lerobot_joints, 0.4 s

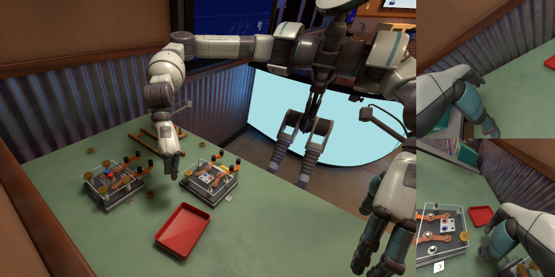R joints 113 60 -100 94 101 -43 -17, 778 -295 106, 0 2 -100, 71 71 2, 22, tips 21 28 153, 22 87 155, 8 54 93. L joints 84 40 -42 102 45 -93 39, 810 219 241, 1 0 -100, -100 0 -1, 119, tips 21 14 152, 30 -130 154, 6 -130 154. Torso joints 480. Base. Camera 1167 80 600, -70 -43 -56, -55 84 4
{"right_j1.pos": 113.1, "right_j2.pos": 60.0, "right_j3.pos": -99.9, "right_j4.pos": 93.6, "right_j5.pos": 100.7, "right_j6.pos": -43.4, "right_j7.pos": -16.7, "right_grip.pos": 19, "right_thumb_x.pos": 21.0, "right_thumb_y.pos": 28.4, "right_thumb_z.pos": 153.2, "right_index_x.pos": 22.2, "right_index_y.pos": 87.4, "right_index_z.pos": 154.8, "right_middle_x.pos": 8.5, "right_middle_y.pos": 54.4, "right_middle_z.pos": 92.8, "left_j1.pos": 84.2, "left_j2.pos": 40.1, "left_j3.pos": -41.9, "left_j4.pos": 101.7, "left_j5.pos": 45.5, "left_j6.pos": -92.9, "left_j7.pos": 39.3, "left_grip.pos": 100, "left_thumb_x.pos": 21.4, "left_thumb_y.pos": 13.5, "left_thumb_z.pos": 151.9, "left_index_x.pos": 29.9, "left_index_y.pos": -129.6, "left_index_z.pos": 153.6, "left_middle_x.pos": 5.8, "left_middle_y.pos": -130.1, "left_middle_z.pos": 154.5, "t1.pos": 480.1, "forward.pos": 0.0, "left.pos": 0.0, "turn_left.pos": 0.0}

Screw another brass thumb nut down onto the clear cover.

{"right_j1.pos": 111.2, "right_j2.pos": 55.8, "right_j3.pos": -101.3, "right_j4.pos": 82.3, "right_j5.pos": 96.5, "right_j6.pos": -40.3, "right_j7.pos": -8.6, "right_grip.pos": 19, "right_thumb_x.pos": 21.1, "right_thumb_y.pos": 28.1, "right_thumb_z.pos": 153.3, "right_index_x.pos": 22.1, "right_index_y.pos": 87.7, "right_index_z.pos": 154.8, "right_middle_x.pos": 8.9, "right_middle_y.pos": 54.5, "right_middle_z.pos": 92.1, "left_j1.pos": 84.2, "left_j2.pos": 40.1, "left_j3.pos": -41.9, "left_j4.pos": 101.7, "left_j5.pos": 45.5, "left_j6.pos": -92.9, "left_j7.pos": 39.3, "left_grip.pos": 100, "left_thumb_x.pos": 21.4, "left_thumb_y.pos": 13.5, "left_thumb_z.pos": 151.9, "left_index_x.pos": 29.9, "left_index_y.pos": -129.6, "left_index_z.pos": 153.6, "left_middle_x.pos": 5.8, "left_middle_y.pos": -130.1, "left_middle_z.pos": 154.5, "t1.pos": 480.2, "forward.pos": 0.0, "left.pos": 0.1, "turn_left.pos": 0.0}
